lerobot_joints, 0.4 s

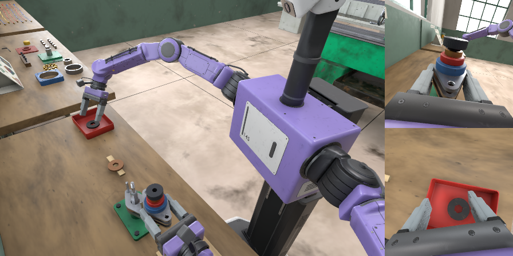R joints 123 46 -2 52 35 -69 108, 608 -549 73, 43 37 -82, 65 -76 0, 77. L joints 106 70 58 119 38 -36 64, 488 92 198, 28 -96 0, -96 -28 0, 58. Torso joints 744. Base. Camera 566 435 718, -33 -71 -62, -92 39 4
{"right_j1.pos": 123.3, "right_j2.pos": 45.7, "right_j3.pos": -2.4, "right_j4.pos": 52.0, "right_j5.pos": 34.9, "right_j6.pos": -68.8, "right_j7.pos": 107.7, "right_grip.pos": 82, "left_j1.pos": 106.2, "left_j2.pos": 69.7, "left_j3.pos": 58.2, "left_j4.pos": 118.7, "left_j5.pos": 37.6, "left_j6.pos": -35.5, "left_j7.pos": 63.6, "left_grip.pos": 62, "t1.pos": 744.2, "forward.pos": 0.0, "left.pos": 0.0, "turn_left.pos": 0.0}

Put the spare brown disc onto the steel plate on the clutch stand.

{"right_j1.pos": 127.1, "right_j2.pos": 40.9, "right_j3.pos": 3.6, "right_j4.pos": 61.5, "right_j5.pos": 31.1, "right_j6.pos": -82.7, "right_j7.pos": 94.6, "right_grip.pos": 90, "left_j1.pos": 106.1, "left_j2.pos": 70.0, "left_j3.pos": 58.3, "left_j4.pos": 119.0, "left_j5.pos": 37.8, "left_j6.pos": -35.6, "left_j7.pos": 63.4, "left_grip.pos": 51, "t1.pos": 744.5, "forward.pos": 0.1, "left.pos": 0.0, "turn_left.pos": 0.0}
